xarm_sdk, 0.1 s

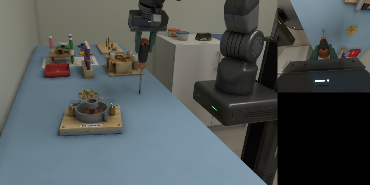R 445 22 992, 0 -36 -93, 100 -2 1, 32. Base. Camera 682 799 1172, -26 -89 -38, -96 27 3
arm.set_servo_cartesian([445.4, 22.4, 991.6, 179.6, 21.2, 88.9])
arm.set_gripper_position(246)
base.move(0.0, 0.0, 0.0)

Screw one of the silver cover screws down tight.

arm.set_servo_cartesian([445.1, 21.7, 988.5, 179.9, 11.9, 89.0])
arm.set_gripper_position(191)
base.move(0.0, 0.2, 0.0)
